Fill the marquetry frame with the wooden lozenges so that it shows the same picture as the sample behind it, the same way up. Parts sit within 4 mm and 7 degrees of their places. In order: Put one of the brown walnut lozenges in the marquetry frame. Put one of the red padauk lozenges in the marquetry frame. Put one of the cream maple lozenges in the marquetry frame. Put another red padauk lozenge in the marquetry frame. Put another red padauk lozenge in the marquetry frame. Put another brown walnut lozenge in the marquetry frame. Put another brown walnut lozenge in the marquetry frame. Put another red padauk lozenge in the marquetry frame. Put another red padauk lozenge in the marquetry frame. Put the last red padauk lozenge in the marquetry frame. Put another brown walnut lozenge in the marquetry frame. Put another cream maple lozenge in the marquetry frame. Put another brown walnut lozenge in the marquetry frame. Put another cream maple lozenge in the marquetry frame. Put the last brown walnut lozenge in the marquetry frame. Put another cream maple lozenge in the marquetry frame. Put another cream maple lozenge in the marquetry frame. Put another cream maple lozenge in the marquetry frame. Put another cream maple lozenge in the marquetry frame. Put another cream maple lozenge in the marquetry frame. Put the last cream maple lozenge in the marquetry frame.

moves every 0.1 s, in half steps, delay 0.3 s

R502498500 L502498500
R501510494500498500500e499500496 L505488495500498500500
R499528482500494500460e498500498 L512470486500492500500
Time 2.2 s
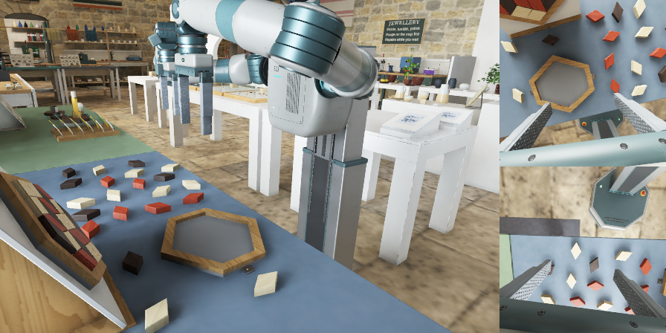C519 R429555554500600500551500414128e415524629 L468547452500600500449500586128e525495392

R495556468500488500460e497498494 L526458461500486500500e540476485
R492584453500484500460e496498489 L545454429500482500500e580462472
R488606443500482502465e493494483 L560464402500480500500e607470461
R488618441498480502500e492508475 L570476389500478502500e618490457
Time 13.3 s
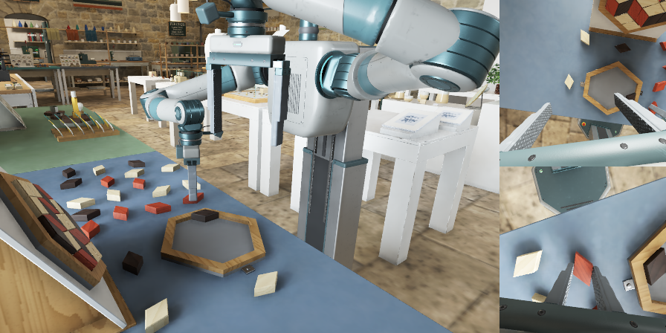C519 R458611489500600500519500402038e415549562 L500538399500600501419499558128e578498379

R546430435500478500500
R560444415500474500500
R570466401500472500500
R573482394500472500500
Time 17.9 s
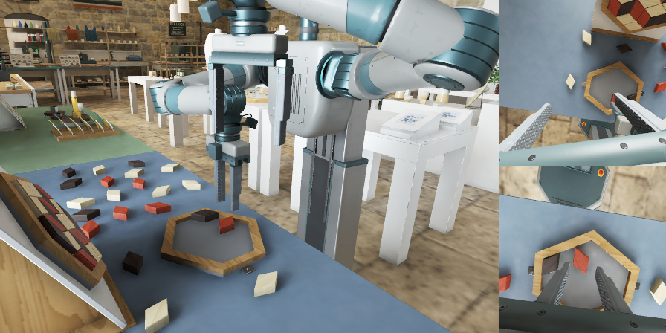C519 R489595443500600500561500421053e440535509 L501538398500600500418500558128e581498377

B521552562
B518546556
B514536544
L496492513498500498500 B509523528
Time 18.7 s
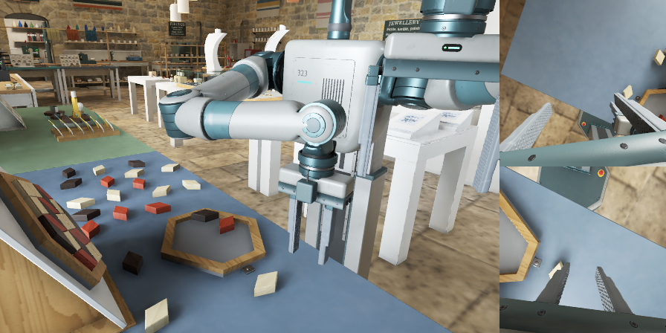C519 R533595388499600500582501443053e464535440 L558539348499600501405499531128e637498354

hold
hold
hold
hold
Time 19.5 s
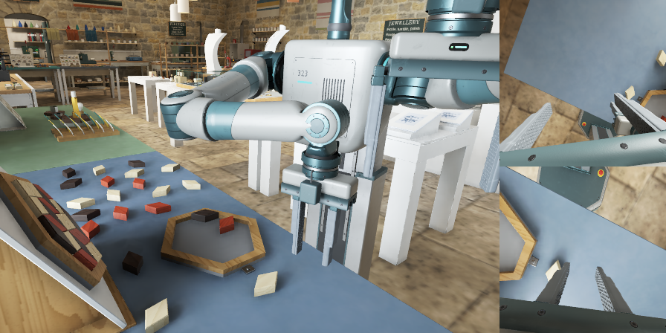C519 R533595388500600500582500443053e465535439 L559538348500600500405500530128e638498354

R484498503500492500500
R462500502500482500500
R433506501500470500500
R415514500500462500500
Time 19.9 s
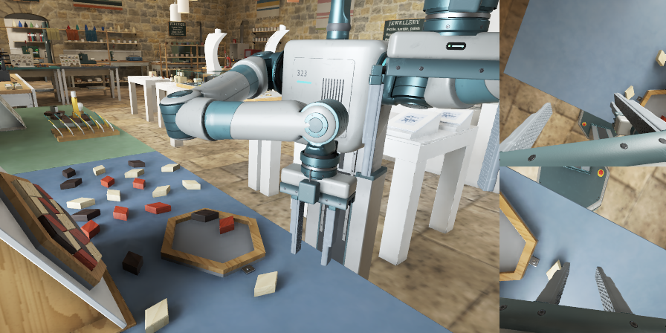C519 R533595388500600500582500443053e465535439 L558538348500600500405500530128e638498354

R411528499500458500500
R419540500500458500500
R439546500500462500500
R460542501500468500500
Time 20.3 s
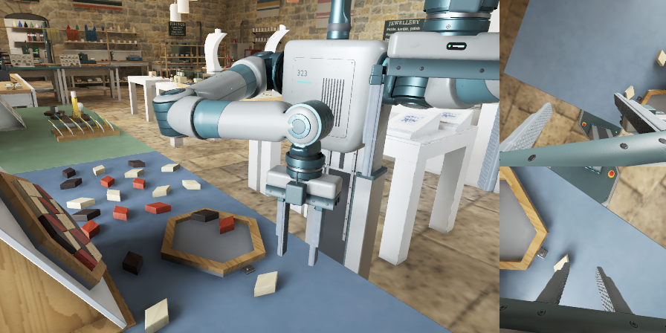C519 R525596388500600500589500455053e459534442 L558538349500600500405500530128e638498354

R478526502
R490512502
hold
hold
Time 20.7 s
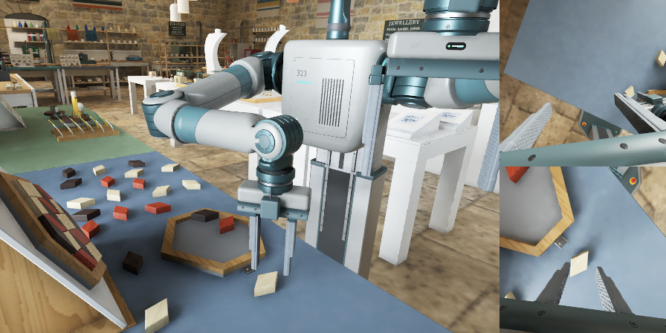C519 R513603387500600500597500476053e452537447 L558538348500600500405500530128e638498354

hold
R497520507500498500500
R498538511500496500500
R498538511
R499524508
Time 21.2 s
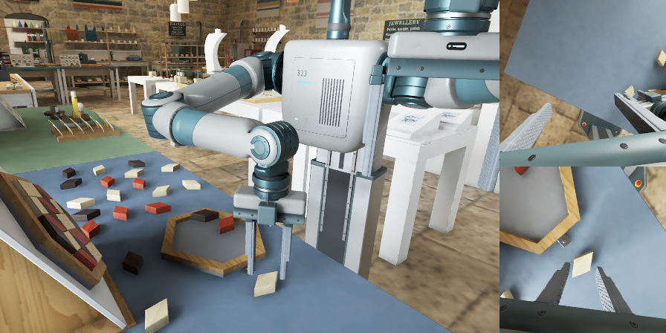C519 R512605387500600500598500480053e452537448 L558538348500600500405500530128e638498354

hold
hold
hold
R500498502500500500482
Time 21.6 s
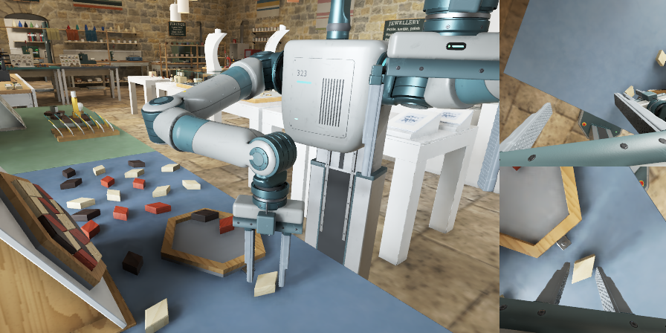C519 R512610388500600500598500481053e452540449 L558538348500600500405500530128e638498354

hold
hold
hold
hold
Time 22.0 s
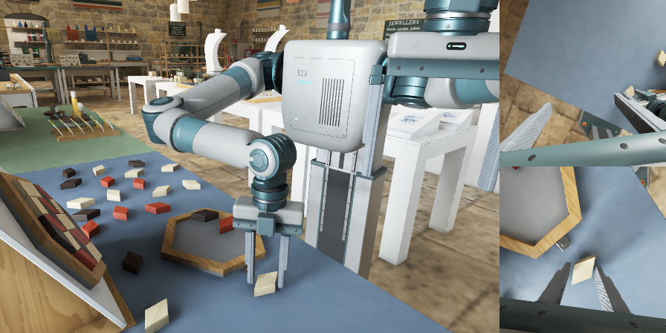C519 R512611388500600500598500481038e452541449 L558538348500600500405500530128e638498354

R500488502
R498476502498502500500
R495460505498514500500
R490450510500530500500
R480446516500542500500
R471450521500548500500
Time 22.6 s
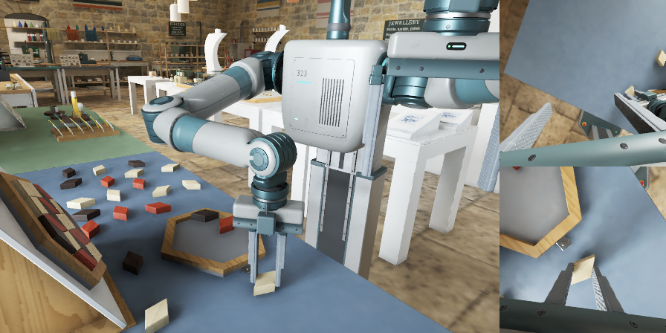C519 R512610388500600500598500481038e452540448 L558538348500600500405500530128e638498354

R460460527500550500500
R452468530500550500500e463500531
R449478533500550500500
R447484535500548500500
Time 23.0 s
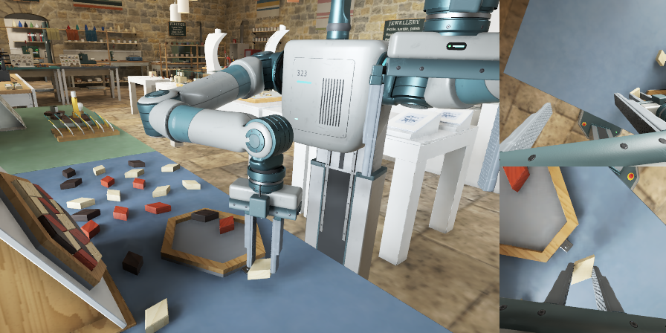C519 R510603390500600500594500466038e448536450 L558538348500600500405500530128e638498354

R445488536500548500500
R445492536502548500500
R445494536502550500500
R445496536500550500500
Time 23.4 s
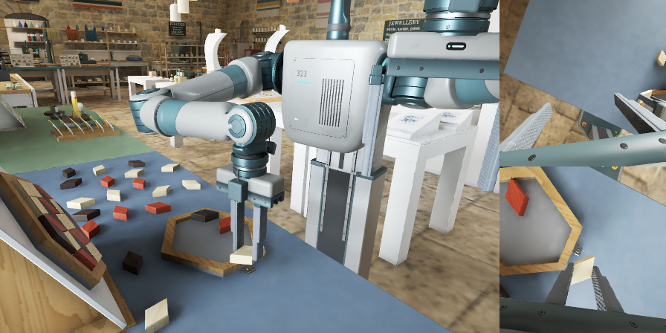C519 R501598395500600500578500438038e442536456 L558538349500600500405500530128e638498354

R445498536500550500500
R445498536500548500500
R445500536500548500500
R443500536500548500500
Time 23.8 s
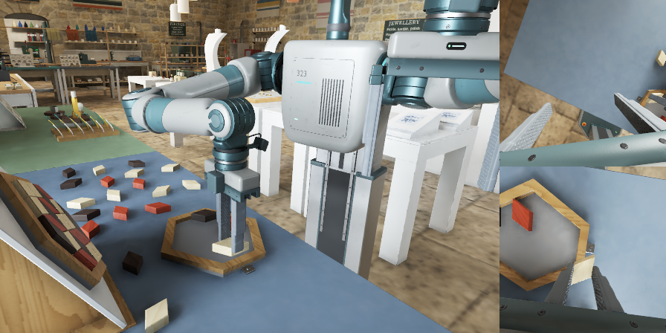C519 R492597400500600500558500418038e435537463 L558538348500600500405500530128e638498354

R445500536500550500500
R445500536500550500500
R445502536502550500500
R445504536502548502500
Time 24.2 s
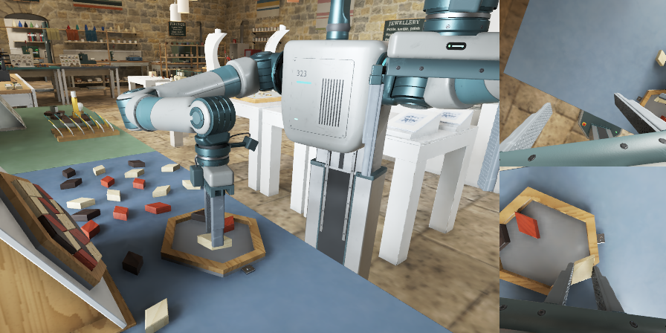C519 R483597405500600500533500406038e429538471 L558538348500600500405500530128e638498354

R445506536500548500500
R445508536500548500500
R449512533500550500500
R454516530500548500500
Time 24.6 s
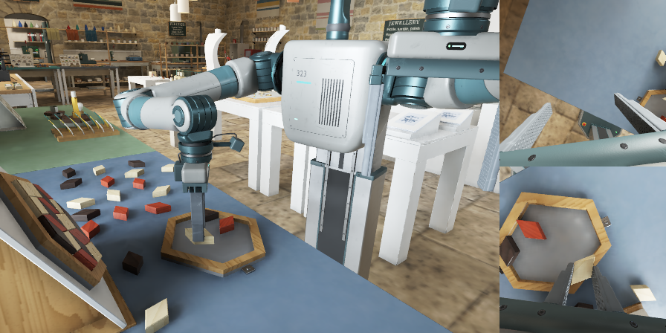C519 R475597410500600500508500400038e424539479 L558538349500600500405500530128e638498354

R464518525500542502500
R473516519500536502500
R486512513
R493506507500512500500
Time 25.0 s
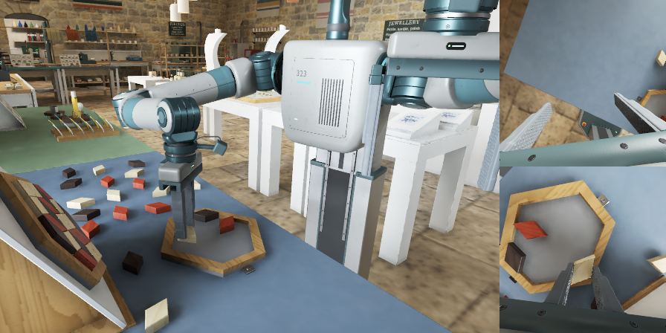C519 R465599416500600500477500403038e420541487 L558538349500600500405500530128e638498354

hold
hold
hold
R501502504
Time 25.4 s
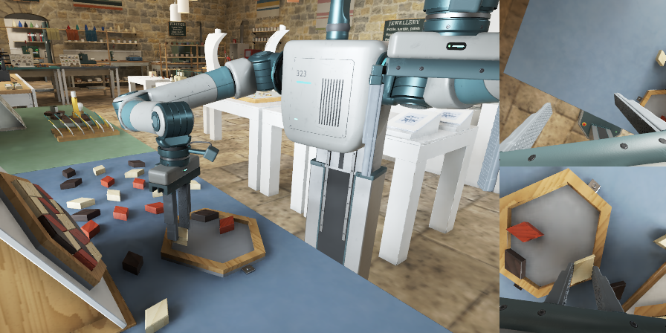C519 R462602418500600501462500408038e418542490 L558538348500600500405500530128e638498354

R501510504498502500500
R501520504
R501530504
R501532504
R501530504
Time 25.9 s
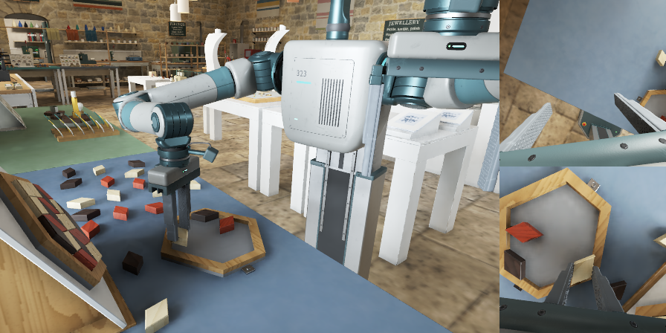C519 R462603418500600500461500408038e418543491 L558538348500600500405500530128e638498354

R500518502
R500508502500500500515
hold
hold
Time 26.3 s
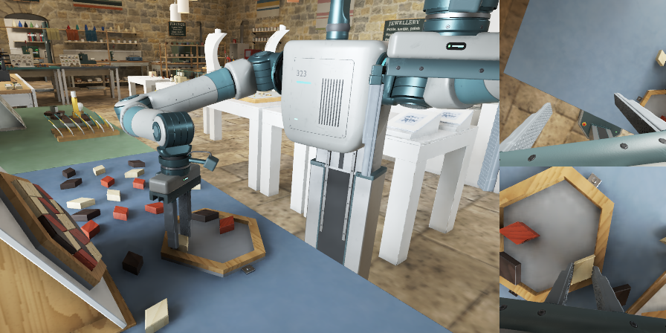C519 R462608418500600500460500408038e419546492 L558538348500600500405500530128e638498354

hold
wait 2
R498478502
R489458506
R460444515500504500500
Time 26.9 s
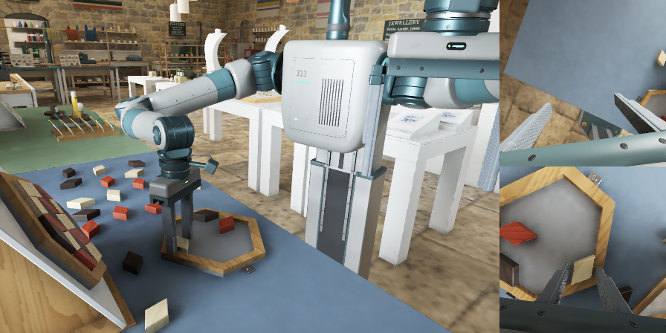C519 R462609418500600500460500408053e419546492 L558538348500600500405500530128e638498354

R427444525500510500500
R399456536500512500500
R381470539500514500500
R375484542500514500500
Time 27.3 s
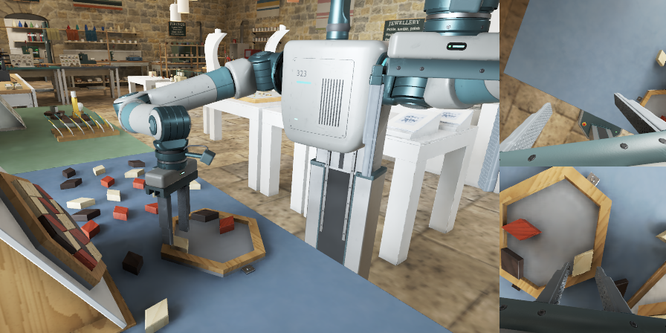C519 R460604419500600500460500408053e418543492 L558538348500600500405500530128e638498354

R373494542500516500500
R375498542500516500500
R375500542500516500500
R375502542500514500500
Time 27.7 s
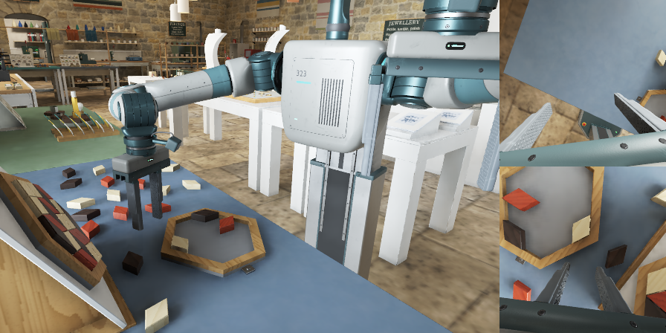C519 R440598425500600500453500412053e413538504 L558538349500600500405500530128e638498354

R375506542498514502500
R381514541498514502500
R393522537500514502500
R414528529500512502500
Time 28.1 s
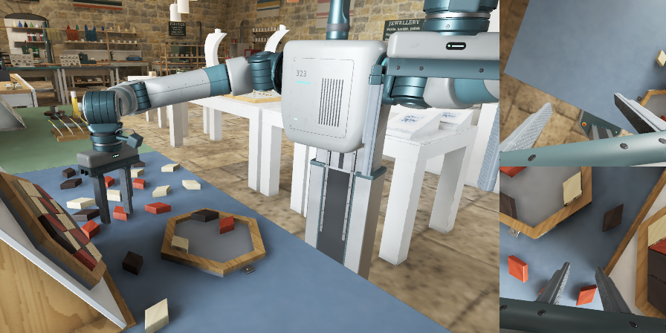C519 R422598431501600500446501416053e410536515 L558538349500600500405500530128e638498354

R439532521500510502500
R466524514
hold
R494502503
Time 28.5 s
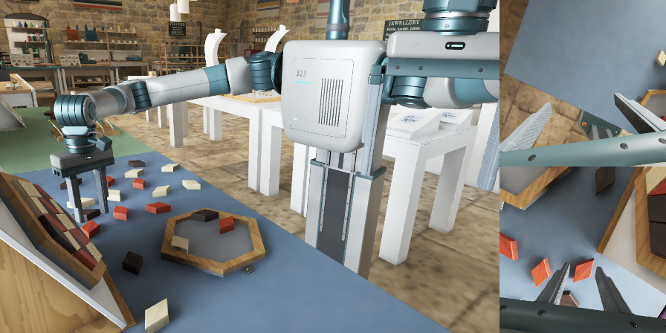C519 R402602437501600500439501421053e409536521 L558538349500600500405500530128e638498354

hold
R500498502500502500500
hold
hold
hold
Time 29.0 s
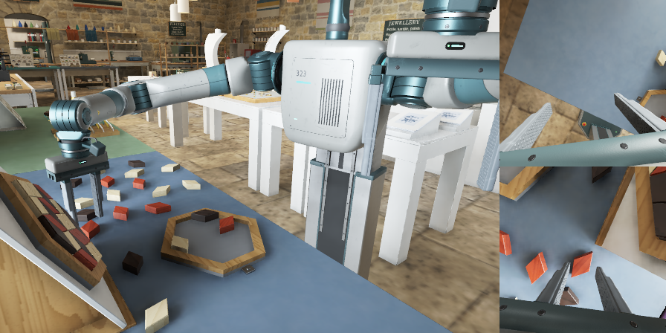C519 R399605438500600500437500422053e409537523 L558538349500600500405500530128e638498354

hold
hold
R502498502
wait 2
R506518501
R509536503500502500500
R509538503
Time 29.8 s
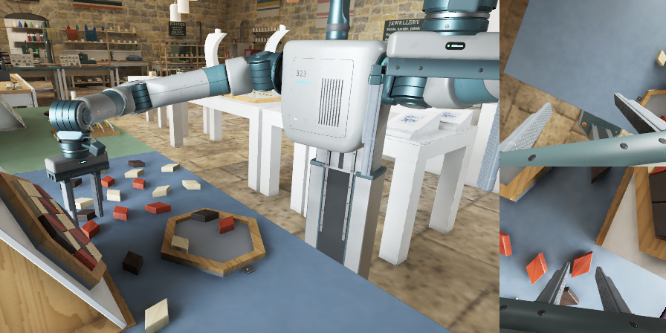C519 R399605438500600500437500423053e409537523 L558538349500600500405500530128e638498354

R505526503
hold
hold
hold
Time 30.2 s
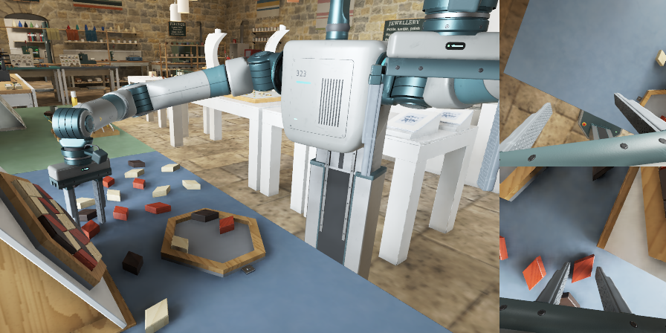C519 R400610438500600501436500423053e409539523 L558538349500600500405500530128e638498354

R500498502498500500482
hold
hold
hold
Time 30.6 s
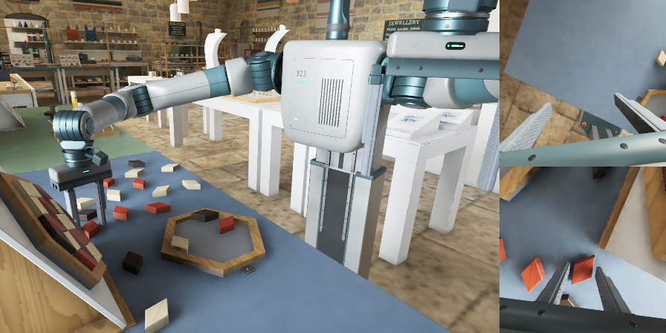C519 R400611438500600500436500423053e409540523 L558538349500600500405500530128e638498354

R502486502
R504466501
R522442500500508500500
R554426497500520500500
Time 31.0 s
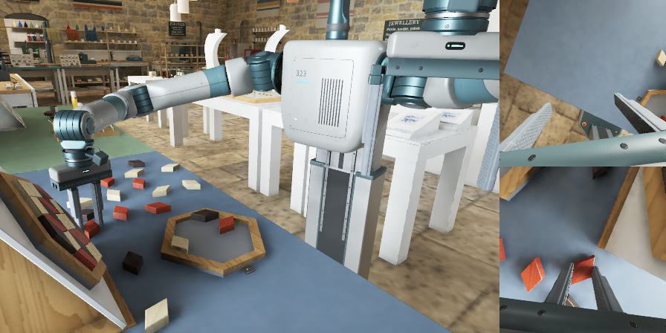C519 R400611438500600500436500423038e409540523 L558538349500600500405500530128e638498354

R592428490500530500500
R620446488500536500500
R634468487502538500500
R640486488502540498500
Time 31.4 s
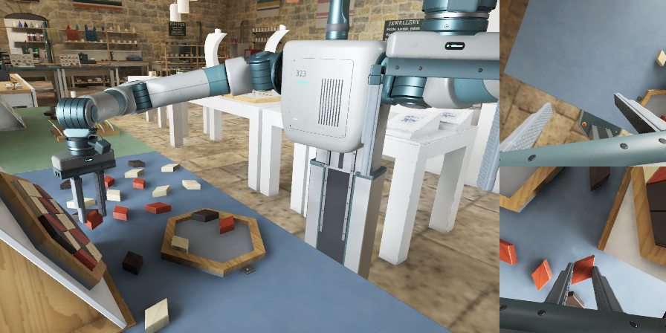C519 R405602438500600500431499427038e409537523 L558538349500600500405500530128e638498354

R644496487502540498500
R644498487500540498500
R644500487500540498500
R644502487500540498500
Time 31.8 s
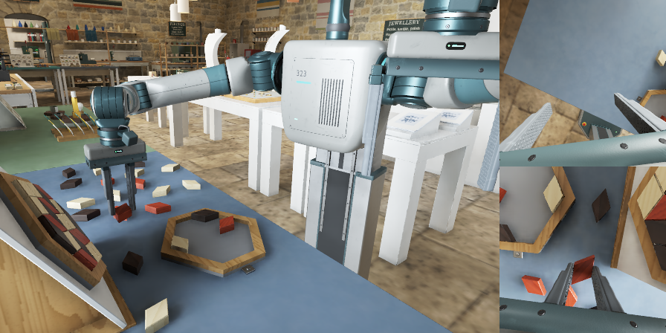C519 R426597435499600500417499444038e409537519 L558538349500600500405500530128e638498354

R640506488500538498500e527526422
R634512487500538500500e523504421
R614518491500536500500e522500429
R588524493500532498500e521508446
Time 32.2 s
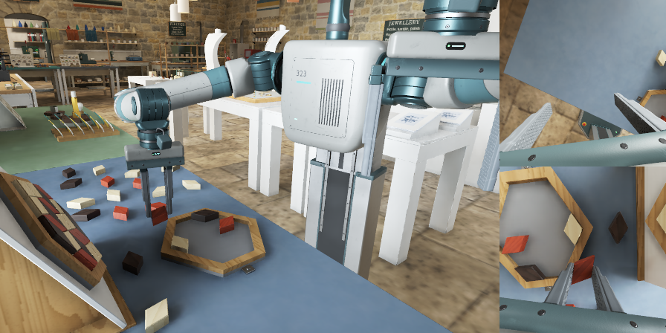C519 R450597433500600500407500464038e412541510 L558538349500600500405500530128e638498354

R559524498500524498500
R533516500
hold
hold
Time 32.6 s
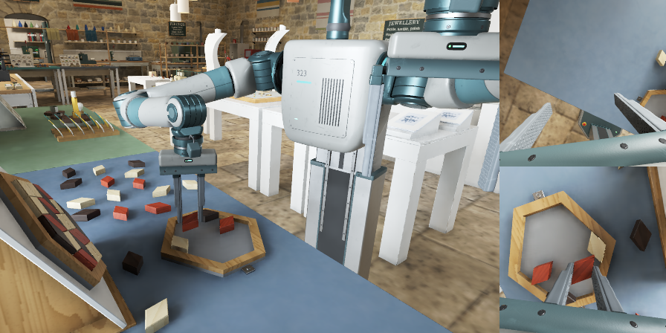C519 R468600431499600500401499483038e416543498 L558538348500600500405500530128e638498354

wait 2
R498504502
R498510502
R498522502
R499528504
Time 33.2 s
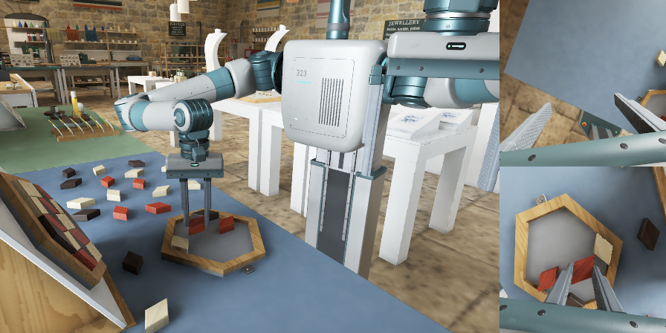C519 R471602430500600500401500487038e417545496 L558538349500600500405500530128e638498354

R501532504
R501528504
R500520502
R500508502500500500515
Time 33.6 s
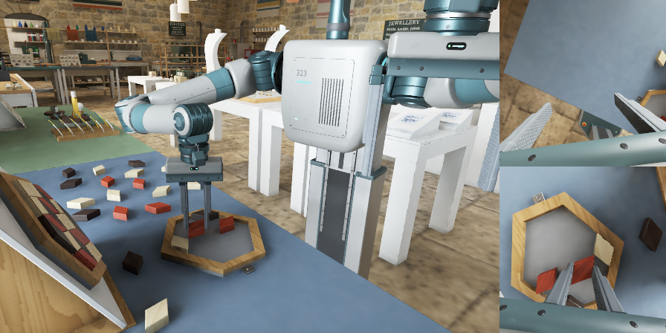C519 R470605430500600500401500487038e417546496 L558538348500600500405500530128e638498354

hold
hold
hold
hold
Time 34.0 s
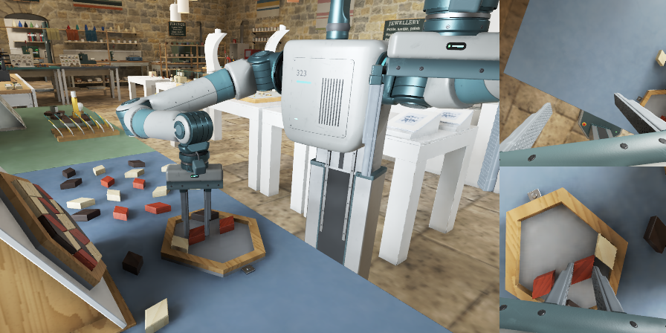C519 R470609430500600500401500487043e418548497 L558538348500600500405500530128e638498354

hold
R497478505
R490458512
R465442534500494500500
R439442561500486500500
R417458585500480500500
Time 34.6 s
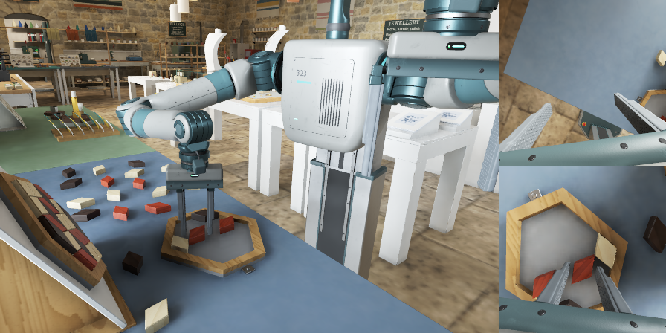C519 R470608430500600500401500487053e418548497 L558538348500600500405500530128e638498354

R405474597500476500500
R402488602500476500500
R400494600500476500500
R400496600500476500500
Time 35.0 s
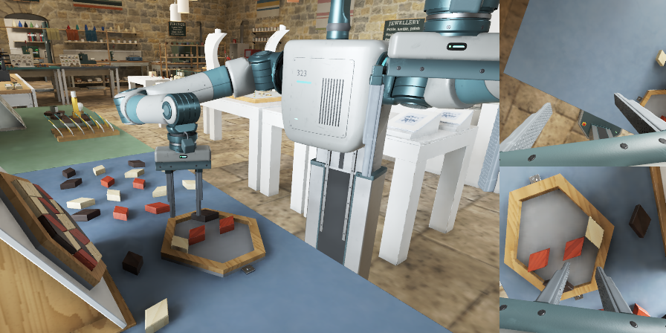C519 R460599440500600500402500480053e413542506 L558538348500600500405500530128e638498354

R400498600502476500500
R400498602502476500500e501464638
R400500602502476500500
R400498600500476500500
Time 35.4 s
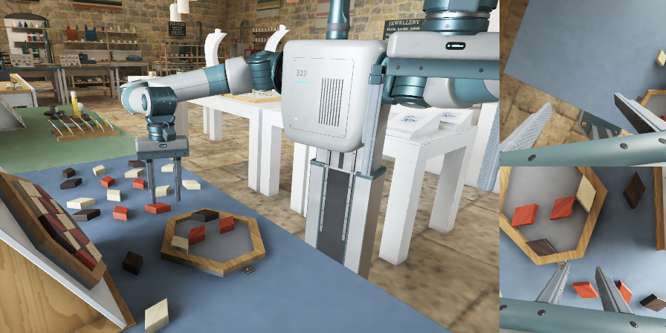C519 R444598456500600499406500466053e408538531 L558538349500600500405500530128e638498354

R400498600500476500500
R400498600500476500500
R400498602500476502500
R400498600500476502500
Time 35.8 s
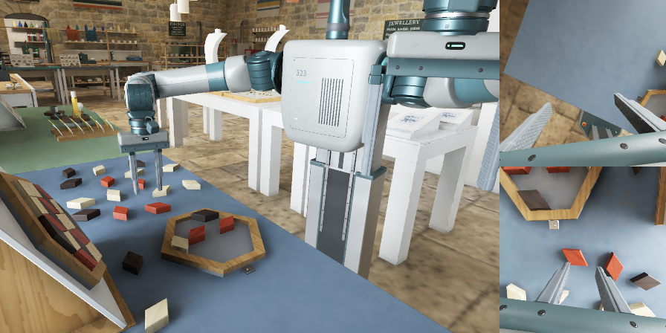C519 R427598472500600500412500453053e409532553 L558538349500600500405500530128e638498354

R400498600500476502500
R402498600500476502500
R402500600500476500500
R402502600500476502500
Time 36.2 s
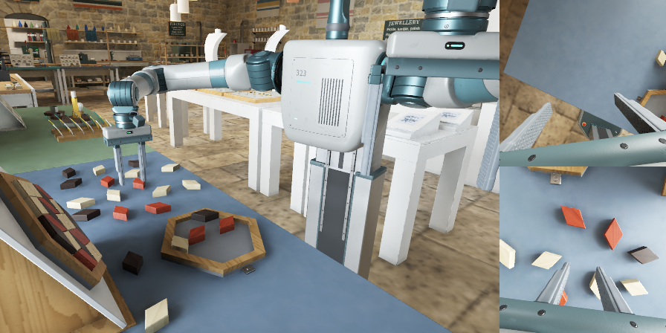C519 R410598489500600500419500442053e414527572 L558538349500600500405500530128e638498354

R402506600500476502500
R407512595500474502500
R414520588500476502500
R431528569500478502500
